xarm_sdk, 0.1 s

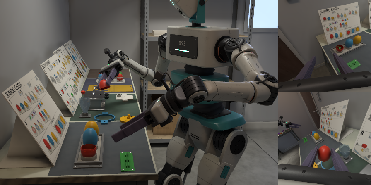R 412 -281 961, 64 63 -43, 45 -77 -46, 51. L 647 353 965, 59 -58 -57, -70 -72 0, 72. Base. Camera 1081 1181 1325, -50 -83 -24, -86 51 1
right.set_servo_cartesian([412.3, -281.5, 960.8, -133.0, -51.0, -9.5])
right.set_gripper_position(340)
left.set_servo_cartesian([647.1, 352.8, 965.5, 179.7, -55.4, -44.1])
left.set_gripper_position(477)
base.move(0.0, 0.0, 0.0)

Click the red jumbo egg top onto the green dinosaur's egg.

right.set_servo_cartesian([449.2, -244.2, 965.6, -128.5, -49.0, -12.5])
right.set_gripper_position(313)
left.set_servo_cartesian([648.3, 367.4, 966.6, 179.9, -54.9, -41.8])
